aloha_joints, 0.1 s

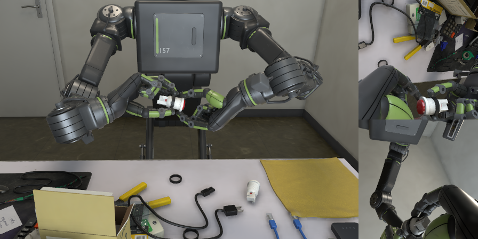R joints 53 13 -24 57 -48 103 57, 495 -30 242, 0 97 -22, -77 14 62, 27, tips 15 25 124, 24 67 125, 6 67 125, -10 41 57, -22 41 51. L joints 64 25 -49 74 112 -86 95, 497 1 235, -48 -87 6, -23 19 95, 15, tips 16 -25 124, 16 -66 125, 7 -45 63, -10 -43 56, -22 -42 51. Torso joints 355. Camera 1144 -31 499, -91 3 -42, 3 100 1
[1.116, 0.444, -0.849, 1.290, 1.953, -1.498, 1.654, 0.16, 0.016, -0.025, 0.124, 0.016, -0.066, 0.125, 0.007, -0.045, 0.063, -0.010, -0.043, 0.056, -0.022, -0.042, 0.051, 0.921, 0.229, -0.412, 0.998, -0.831, 1.790, 0.999, 0.28, 0.015, 0.025, 0.124, 0.024, 0.067, 0.125, 0.006, 0.067, 0.125, -0.010, 0.041, 0.057, -0.022, 0.041, 0.051, 0.355]

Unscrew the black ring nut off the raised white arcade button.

[1.116, 0.443, -0.849, 1.287, 1.950, -1.498, 1.651, 0.00, 0.018, -0.050, 0.116, 0.019, -0.043, 0.117, 0.007, -0.045, 0.062, -0.011, -0.043, 0.056, -0.022, -0.042, 0.051, 0.920, 0.231, -0.411, 0.996, -0.829, 1.792, 0.998, 0.13, 0.015, 0.032, 0.123, 0.023, 0.064, 0.125, 0.006, 0.065, 0.124, -0.010, 0.043, 0.057, -0.021, 0.041, 0.051, 0.355]
